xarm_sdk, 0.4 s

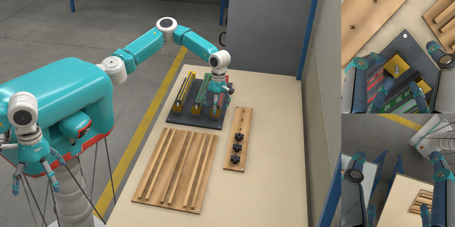R 375 -294 1145, 0 -1 -100, 0 100 -1, 126, tips 0 -73 123, 72 0 123, 0 72 123, -72 0 123. L 378 557 945, 4 -6 -100, 47 -88 7, 72, tips 0 66 123, 37 0 123, 0 -19 119, -36 0 123. Base. Camera 1140 -657 1871, -53 63 -56, 77 64 0
right.set_servo_cartesian([374.6, -294.1, 1144.6, -179.7, 0.0, -180.0])
right.set_gripper_position(850)
right.move_thumb(0.0, -72.6, 123.2)
right.move_index(72.4, 0.0, 123.3)
right.move_middle(0.0, 72.4, 123.3)
right.move_ring(-72.4, 0.0, 123.3)
left.set_servo_cartesian([377.6, 556.6, 945.1, 175.8, -0.1, 28.3])
left.set_gripper_position(489)
left.move_thumb(0.0, 66.5, 122.7)
left.move_index(36.5, 0.0, 123.1)
left.move_middle(0.0, -19.4, 119.4)
left.move_ring(-36.5, 0.0, 123.4)
base.move(0.0, 0.0, 0.0)

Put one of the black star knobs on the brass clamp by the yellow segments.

right.set_servo_cartesian([374.9, -294.1, 1144.5, -179.7, 0.0, -180.0])
left.set_servo_cartesian([433.3, 510.0, 967.5, 176.6, 0.7, 47.1])
left.set_gripper_position(425)
left.move_thumb(0.0, 39.3, 123.5)
left.move_index(35.6, 0.0, 123.0)
left.move_middle(0.0, -35.9, 123.1)
left.move_ring(-35.5, 0.0, 123.4)
base.move(0.0, 0.1, 0.0)
